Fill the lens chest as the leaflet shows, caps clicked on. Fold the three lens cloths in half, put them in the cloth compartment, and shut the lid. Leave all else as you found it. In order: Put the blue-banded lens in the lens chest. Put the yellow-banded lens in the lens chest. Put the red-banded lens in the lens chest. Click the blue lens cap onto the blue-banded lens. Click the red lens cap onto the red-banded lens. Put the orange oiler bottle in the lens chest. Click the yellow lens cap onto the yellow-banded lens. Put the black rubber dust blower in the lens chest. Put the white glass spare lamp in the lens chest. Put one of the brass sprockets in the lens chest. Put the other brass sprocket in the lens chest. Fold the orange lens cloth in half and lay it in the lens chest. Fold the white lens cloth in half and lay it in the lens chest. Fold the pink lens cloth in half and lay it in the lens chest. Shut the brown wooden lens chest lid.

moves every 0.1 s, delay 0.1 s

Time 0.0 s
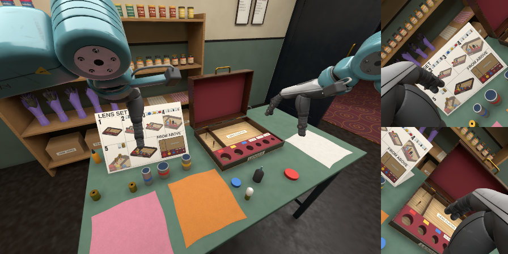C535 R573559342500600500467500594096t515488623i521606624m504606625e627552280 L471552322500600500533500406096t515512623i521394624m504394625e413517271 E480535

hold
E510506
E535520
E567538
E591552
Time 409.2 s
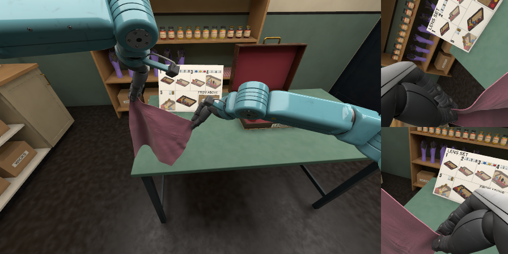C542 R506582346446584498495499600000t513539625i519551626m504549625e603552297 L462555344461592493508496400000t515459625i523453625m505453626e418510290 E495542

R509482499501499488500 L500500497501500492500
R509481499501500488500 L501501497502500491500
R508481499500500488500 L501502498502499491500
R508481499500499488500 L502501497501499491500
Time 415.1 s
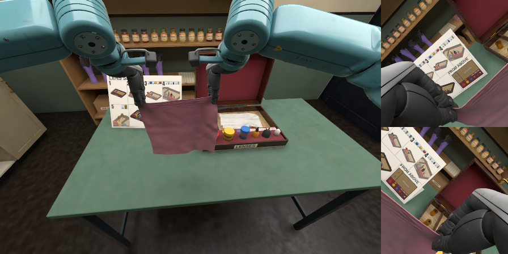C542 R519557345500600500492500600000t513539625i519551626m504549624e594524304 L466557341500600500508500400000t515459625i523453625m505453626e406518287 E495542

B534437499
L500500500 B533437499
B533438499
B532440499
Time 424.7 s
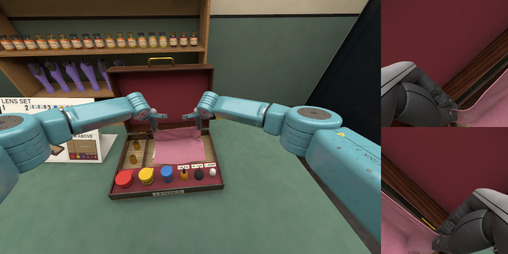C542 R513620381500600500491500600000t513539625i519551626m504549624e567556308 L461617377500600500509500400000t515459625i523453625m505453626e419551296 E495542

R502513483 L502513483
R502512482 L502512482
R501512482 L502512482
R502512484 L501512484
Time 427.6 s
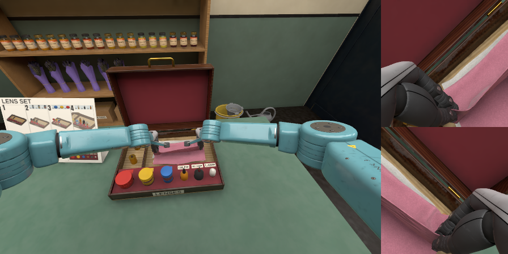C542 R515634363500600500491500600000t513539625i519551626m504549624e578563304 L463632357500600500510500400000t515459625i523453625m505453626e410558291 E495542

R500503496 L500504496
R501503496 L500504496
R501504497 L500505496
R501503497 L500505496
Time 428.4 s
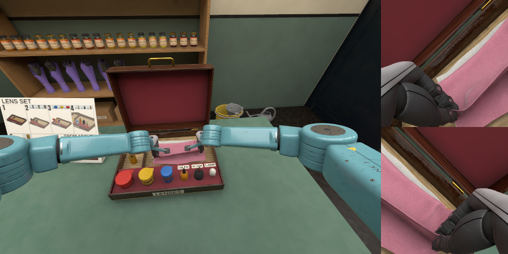C542 R515637360500600500491500600000t513539625i519551626m504549624e579565304 L463636354500600500510500400000t515459625i523453625m505453626e409560290 E495542

R501504497 L501505497
R501504497 L501505496
R500503497 L501505496
R500503497 L500505496
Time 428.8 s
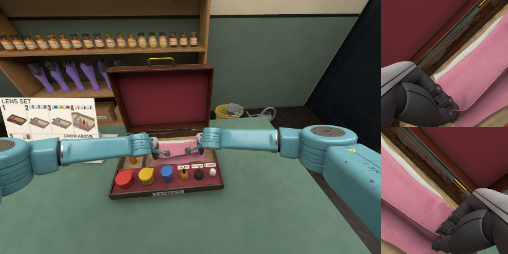C542 R515638359500600500491500600000t513539625i519551626m504549624e580566303 L463638352500600500510500400000t515459625i523453625m505453626e409562290 E495542

R500503497
L500502499
hold
hold
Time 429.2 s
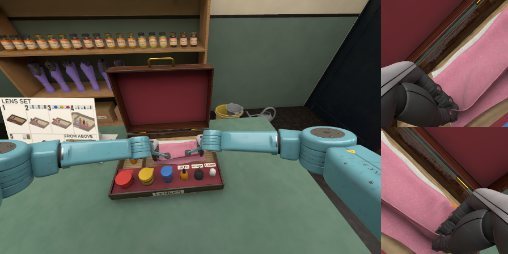C542 R515639358500600500491500600000t513539625i519551626m504549624e580567303 L463640352500600500510500400000t515459625i523453625m505453626e409563290 E495542

hold
Rt504520492i501486494m501498498 Lt502483493i497509496m500504497
Rt503507496i502501499m500506500 Lt501496497i498499499m499494499
Rt502492499i501512500m500512500 Lt500511500i499483502m499486500
Rt501486500i499514500m500516501 Lt501515500i499484501m500483501
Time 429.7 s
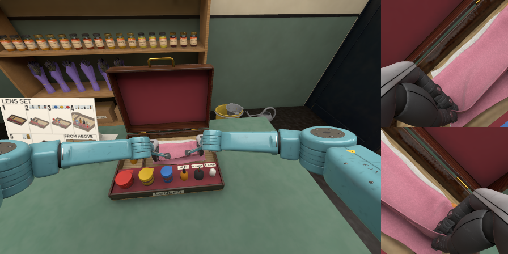C542 R515639358500600500491500600000t514540624i522552625m504552624e580567303 L463640352500600500510500400000t514461624i522453625m504450625e409563290 E495542

Rt501483500i499518500m500515501 Lt502515500i499480500m500486500
Rt500490500i500510500m500508501 Lt500508500i499488499m500490500
Rt500497500i500504500 Li500494500m500495500
Li500499500
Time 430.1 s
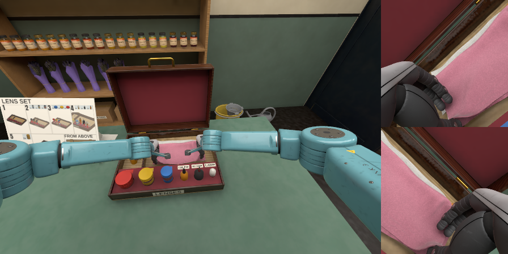C542 R515639358500600500491500600029t515525624i521569625m504568625e580567303 L463640352500600500510500400028t515475624i521432625m504433625e409563290 E495542

Lt500499500
hold
L500499500
R500498499 L500498499
R500496499 L500496499
R501493499 L500493499501501500500
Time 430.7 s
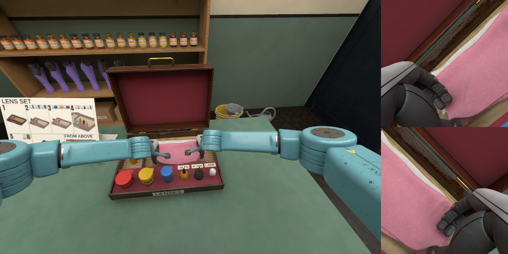C542 R515639358500600500491500600028t515525625i521568625m504568625e580566303 L463639351500600500510500400028t515474624i521431626m504432625e409562289 E495542

R501491499500499500500 L500490499
R501488499 L500487500
R500485499 L499485500
R500483499 L499484500e496488501
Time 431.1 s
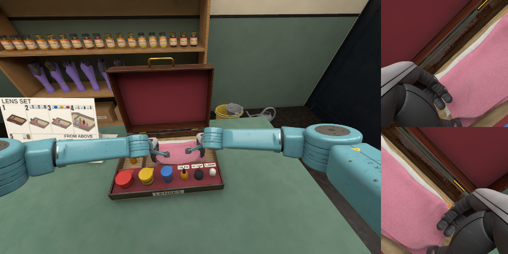C542 R516635357500600500490500600028t515525625i521568625m504568625e582564303 L463635351500600501509501400028t515474624i521431626m504432625e407561289 E495542

R500483499 L500483500
R500484500 L500484501
R500486501 L500486502
R500489500 L500489501
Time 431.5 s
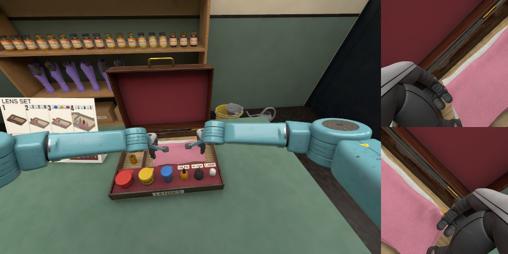C542 R515627357500600500490500600028t515525625i521568625m504568625e583560304 L463628351500600501509501400028t515474624i521431626m504432625e406556290 E495542

R500492500 L500492501
R500495500 L500495501
R500497500 L500497501
R500499500
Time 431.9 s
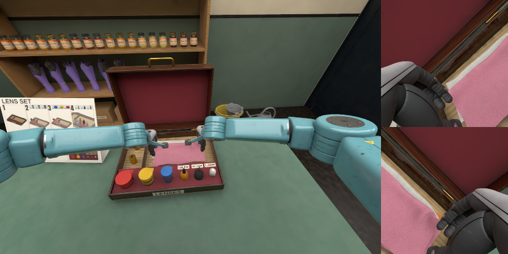C542 R515625357500600500490500600028t515525625i521568625m504568625e584559304 L463625352500600501509501400028t515474624i521431626m504432625e405554290 E495542

hold
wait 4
R499501499
hold
R500500500
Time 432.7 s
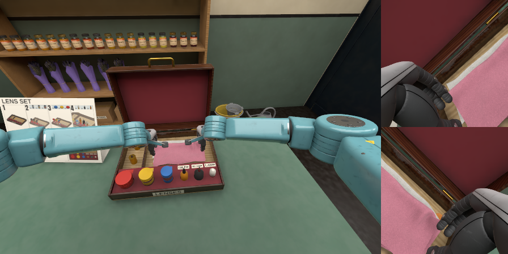C542 R515624357500600500490500600028t515525625i521568625m504568625e584559304 L463624352500600501509501400028t515474624i521431626m504432625e405554290 E495542

hold
hold
R501498500 L500497500t500501500i500499500m500499500
R502495500 L500493500501500500500
R503491499 L501486500502500500500
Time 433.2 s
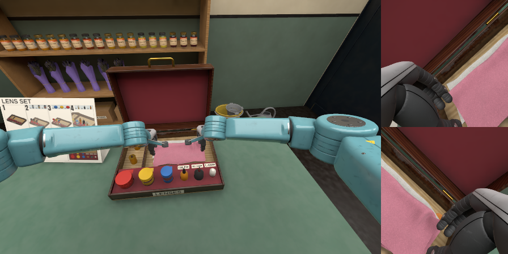C542 R516624357500600500490500600028t515525625i521568625m504568625e584559304 L463624352500600501509501400029t515475624i521431626m504431625e405554290 E495542

R505487499 L502480500503500500500
R507482498 L503472501505500500500e496485500
R510479498500501501500 L504466502506500500500e496482500
R512478496 L505461502506500500500e497481500
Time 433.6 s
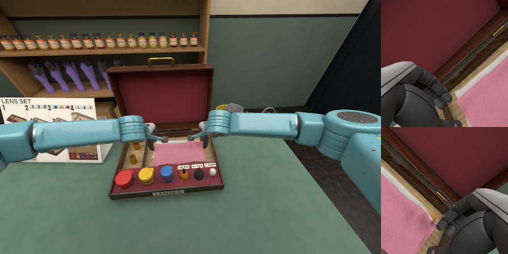C542 R518618356500600500491500600028t515525625i521568625m504568625e587556304 L464614352500600507509507401030t515475624i521430626m504431625e404550290 E495542

R515478496 L505458502506500501500e498481500
R516480495 L505457505507500501500e500481501
R518482494 L504458507507500501500e501482501
R520485493 L505459509507500501500e502483501
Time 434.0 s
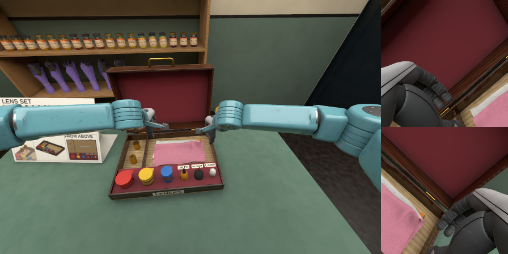C542 R524609354499600500491500600028t515525625i521568625m504568625e594551302 L466596354499599516509516402030t515475624i521430626m504431625e403542290 E495542

R521487492 L505459511507500501500e505482502
R523491491 L506460514507500500500e505483502
R525494490 L505461516508500500500e506484502
R526496489 L505462518508500501500
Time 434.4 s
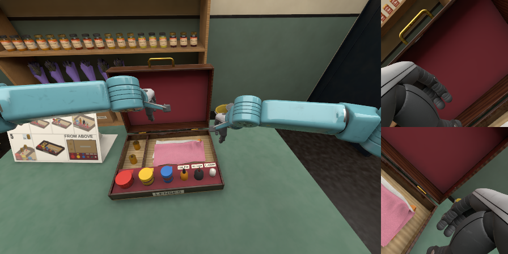C542 R534604351499600500491500600028t515525625i521568625m504568625e602548298 L468579360498596526509526404030t515475624i521430626m504431625e405535290 E495542

R527497489500501500500 L505462520508500501500
R528499488 L506463520508500501500
R529501488 L506464521508500501500
R529501487 L505465523508500501500e512486504
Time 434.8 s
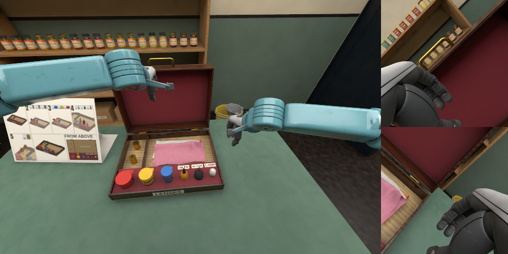C542 R546603345499600500492499600028t515525625i521568625m504568625e615547288 L471561370497592539508539408030t515475624i521430626m504431625e410528292 E495542

R529501487 L504468525508500501500e513487503
R529500487 L503471527508500501500
R529500488 L503474529507500500500
R528500488 L502478532505500500500
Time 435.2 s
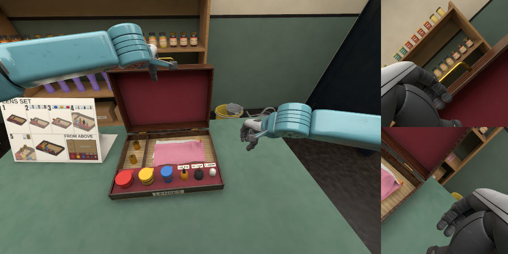C542 R557603340499600500492500600028t515525625i521568625m504568625e622546280 L472550380496588547508547412030t515475624i521430626m504431625e414525293 E495542

R528500488499501499500 L501482535
R527500488 L500486535
R525501489 L500490534
R520501491 L500494529
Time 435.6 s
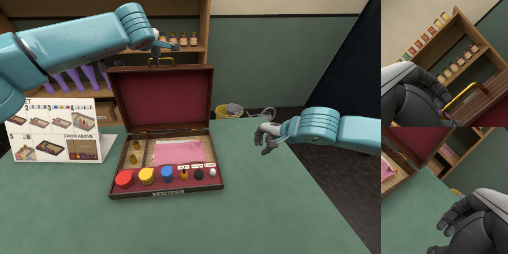C542 R569603335500600500493500600028t515525625i521568625m504568625e629545269 L472542394496587549508550413030t515475624i521430626m504431625e424524296 E495542

R516500493 L500496523
R510500496 L499498516
R506500498 L499499510
R503500499
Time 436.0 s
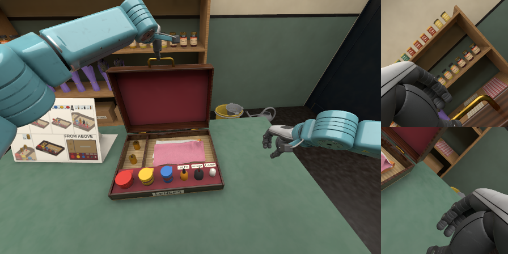C542 R575603332500600500493500600028t515525625i521568625m504568625e633544261 L472541403496587549508550414030t515475624i521430626m504431625e435525298 E495542

L500500502
hold
hold
hold
Lt500497500i500502500m500501500
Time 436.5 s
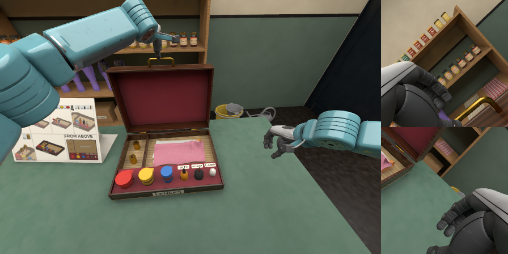C542 R575603332500600499493500600028t515525625i521568625m504568625e633544261 L472541404496587550508550414030t515475624i521430626m504431625e436525298 E495542

L500501501t501493499i500505499m500503499
L500503502t500498500i500502500m500501500
L500504502t500502500
L500505503
L500505503i500499500
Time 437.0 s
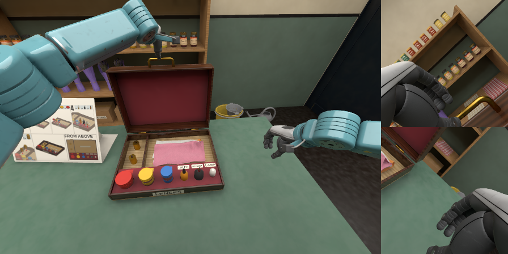C542 R575603332500600499493500600028t515525625i521568625m504568625e633544261 L472542404496587550508550414025t515472624i521433625m504432625e437525299 E495542

L500505503
L500505503
L500505503
L500505503
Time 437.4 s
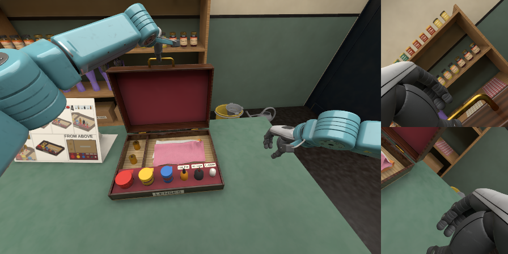C542 R575603332500600500493500600028t515525625i521568625m504568625e633544261 L472544406496587550508550414028t515475624i521432625m504432625e438527299 E495542

L500505502
L500505503
L500506503
L500506503
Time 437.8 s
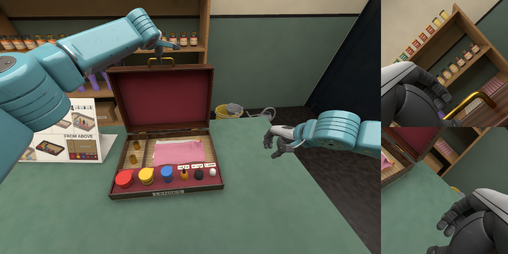C542 R575603332500600500493500600028t515525625i521568625m504568625e633544261 L472546407496587550508550414028t515475624i521432625m504432625e439528299 E495542

L500505503
L500504503
L500505503
L500505503
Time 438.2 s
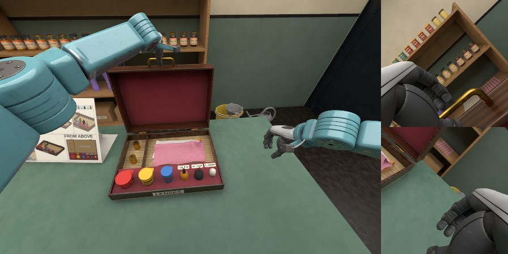C542 R575603332500600499493500600028t515525625i521568625m504568625e633544261 L472548408496587550508550414028t515475624i521432625m504432625e441529300 E495542

L500504502
hold
hold
hold
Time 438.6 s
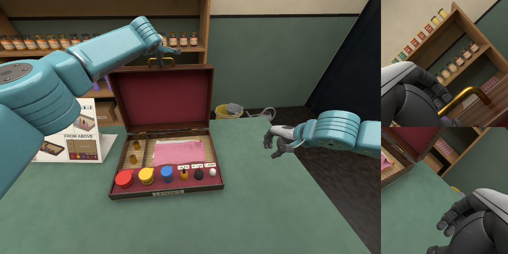C542 R575603332500600499493500600028t515525625i521568625m504568625e633544261 L472550409496587550508550414028t515475624i521432625m504432625e442530300 E495542

Lt500495500i500505500m500505500
hold
Li500505500m500505500
Lt500496500i500505500m500505500
Li500505500m500505500
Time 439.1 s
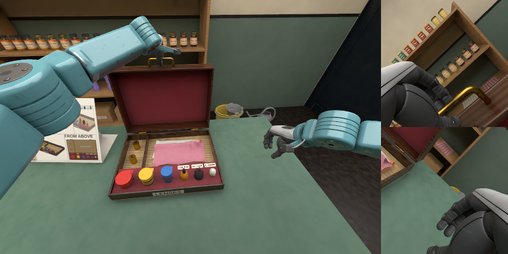C542 R575603332500600499493500600028t515525625i521568625m504568625e633544261 L472550409496587550508550414018t515470624i521437626m504437625e442530300 E495542

Lt500497500i500506500m500505500
Lt500496500i500506500m500505500
Lt500496500i500506500m500505500
Lt500496500i500506500m500506500
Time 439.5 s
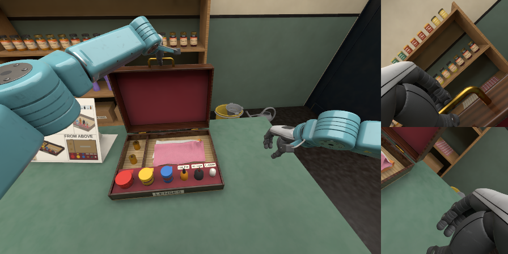C542 R575603332500600499493500600028t515525625i521568625m504568625e633544261 L472550409496587550508550414007t515466624i521444626m504444626e442530300 E495542

Lt500496500
Lt500496500i500502499m500503500
Lt500496500
Lt500497499i499508498m500502499
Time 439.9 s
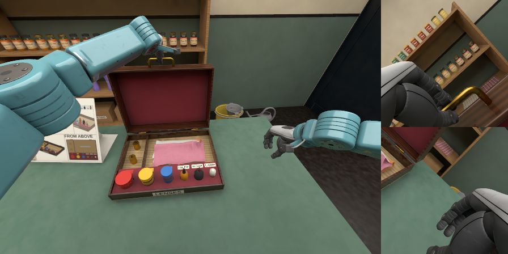C542 R575603332500600499493501600028t515525625i521568625m504568625e633544261 L472550409496587550508550414000t516462625i521446626m504448626e442530300 E495542

Lt501490496i499513496m500505497
Lt502483493i498517494m500507496
Lt502481492i498518492
hold
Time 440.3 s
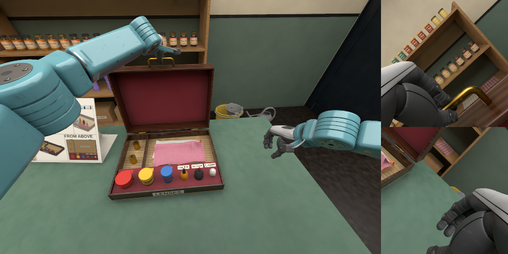C542 R575603332500600499493501600028t515525625i521568625m504568625e633544261 L472550409496587550508550414000t516460624i521448626m504452624e442530300 E495542

Li500516493m501503498
hold
hold
L499498498
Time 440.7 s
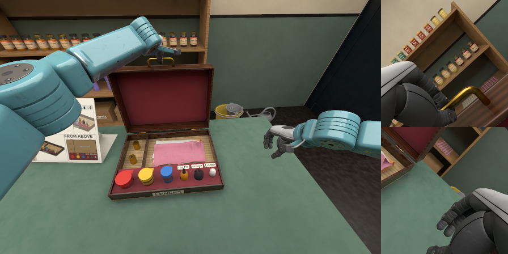C542 R575603332500600499493501600028t515525625i521568625m504568625e633544261 L473550409496587550508550414000t514459623i517449625m504452624e442530299 E495542

L499498497
L499497495e492494499
L499497493501499501500
L499496491
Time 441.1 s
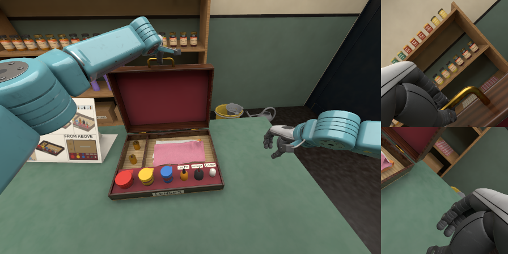C542 R575604332500600499493501600028t515525625i521568625m504568625e633544260 L473550408496587550508550414000t514459623i517449625m504452624e440530299 E495542

L498496491
L498496493501500500500t502482493i502517493m500504498
L498497495
hold
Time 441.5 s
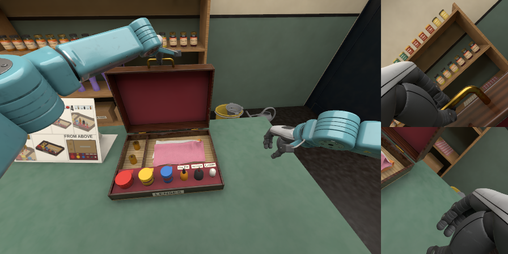C542 R575604332500600499493501600028t515525625i521568625m504568625e633544260 L472550405495586551508551414000t515460623i521449626m504452624e436528299 E495542

Li497514494
hold
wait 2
B498500500
B496500500
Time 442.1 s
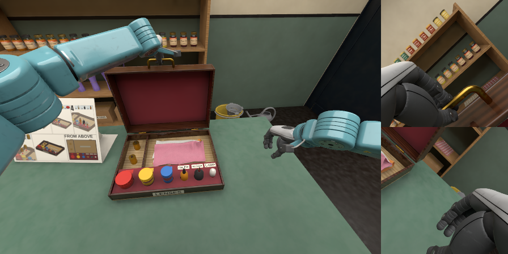C542 R575604332500600499493501600028t515525625i521568625m504568625e633544261 L472549405495586551508551414000t516460624i524450626m504453623e435528299 E495542

B493500500
B491500500
B490500500
B489500500
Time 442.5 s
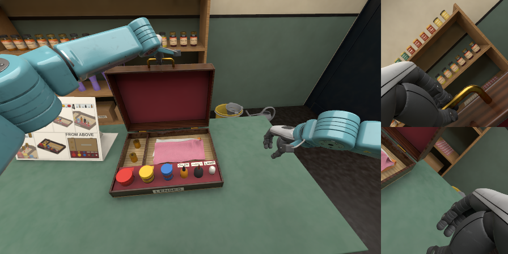C542 R575604332500600499493501600028t515525625i521568625m504568625e633544261 L472549405495586551508551415000t516460624i524450626m504453623e435528299 E495542

B487500500
B486500500
B485500500
L500500499 B485500500
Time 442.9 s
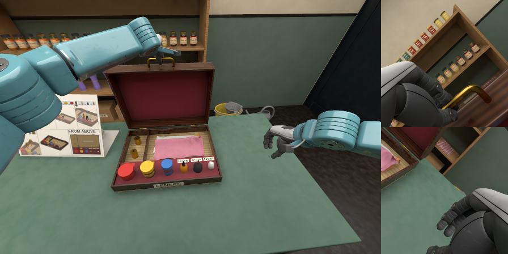C542 R575604332500600499493501600028t515525625i521568625m504568625e633544261 L472549405495586551508551415000t517460624i524450626m504453623e435528300 E495542

B485500500
B485499500
B485499500
Lm501504497 B485500500
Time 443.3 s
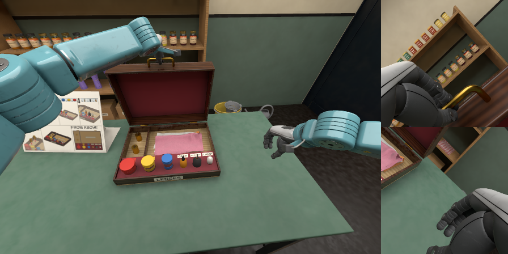C542 R575604332500600499493501600028t515525625i521568625m504568625e633544261 L472549405495586551508551415000t516460624i524450626m504453623e435528300 E495542

B486500500
B488500500
B490500500
B491500500
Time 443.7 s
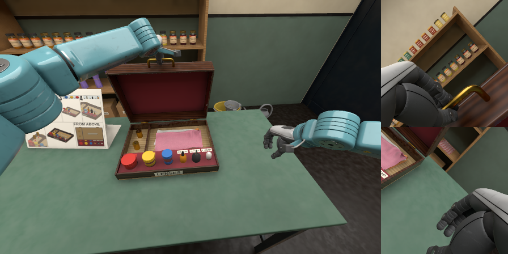C542 R575604332500600499493501600028t515525625i521568625m504568625e633544261 L472549405495586551508551414000t516460624i524450626m505453623e435528300 E495542

B493500500
B495500500
B497500500
hold
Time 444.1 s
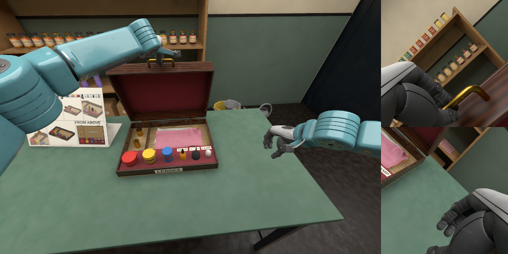C542 R575604332500600499493501600028t515525625i521568625m504568625e633544260 L472550405495586551508551414000t516460624i524450626m505453623e435528299 E495542

hold
L500500497
L500501495
L501502491
L501503488500500500500
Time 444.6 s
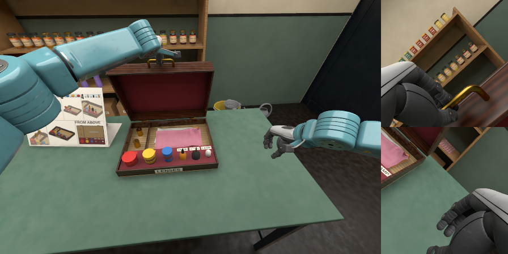C542 R575604332500600499493501600028t515525625i521568625m504568625e633544261 L472550404495586551508551415000t516460624i524450626m505453623e433529299 E495542

L502504483501501500500
L502506479
L502507476502500500500t501481492m499503499
L502508475502500501500
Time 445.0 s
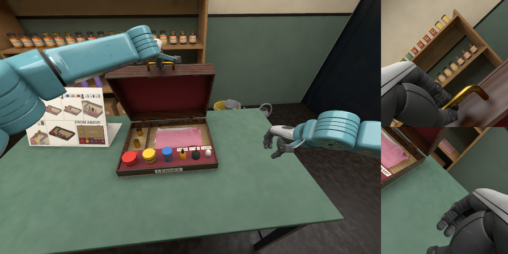C542 R575604332500600499493501600028t515525625i521568625m504568625e633544261 L473551398496585552508553415000t516460624i524450626m505453623e427529298 E495542

L502509474502500501500e482500495
L502510474502500501500e484499495
L502510475502500500500
L502511476502500500500
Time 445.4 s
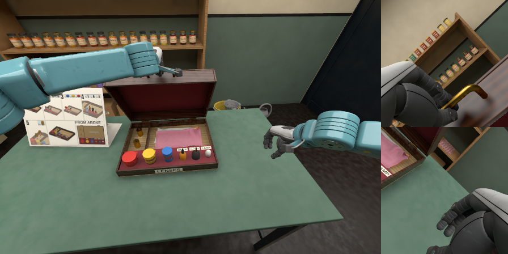C542 R575604332500600499493501600028t515525625i521568625m504568625e633544261 L474555387495583556508556418000t516459624i524450626m504454623e419529296 E495542

L502511476502500501500
L502512475502500501500
L503513476502500501500
L502513477502501500500e492505497
